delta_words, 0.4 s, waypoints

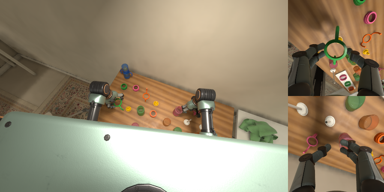R 304 734 235, 0 100 0, -100 0 -10, 23, tips 0 -21 145, 12 19 146, -12 18 146. L -181 700 280, 14 99 9, 81 -16 57, 53, tips 0 35 145, 12 -35 146, -12 -35 146. Base. Camera 874, 0 91 42, 100 0 0

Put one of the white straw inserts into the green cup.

R left 1 tipaway 0 close 1t500501500i500500501m500501501 L down 1 away 1 close 15t500486498i500511498m500511498 B500500500
